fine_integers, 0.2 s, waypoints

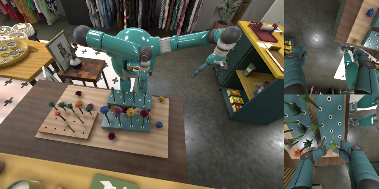R 397 40 212, -1 -1 -100, -97 23 1, 3, tips 0 -11 145, 12 11 146, -12 9 146. L 426 396 323, 0 0 -100, 0 -100 0, 126, tips 0 75 145, 12 -74 147, -12 -74 147. Base. Camera 933 -30 823, -61 8 -79, 7 100 5
39688,3979,21240,19428,-24530,5,346,0,-1052,14510,1152,1130,14631,-1152,877,14620,42586,39580,32341,-31385,-30,5,12610,0,7514,14545,1151,-7405,14655,-1151,-7405,14655,0,0,0

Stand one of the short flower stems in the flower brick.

39839,4266,20440,19479,-24575,-21,0,0,-213,14148,1152,492,14354,-1152,376,14391,42577,39487,32377,-31389,-31,1,12610,0,7514,14544,1152,-7405,14655,-1152,-7405,14655,5,-10,1
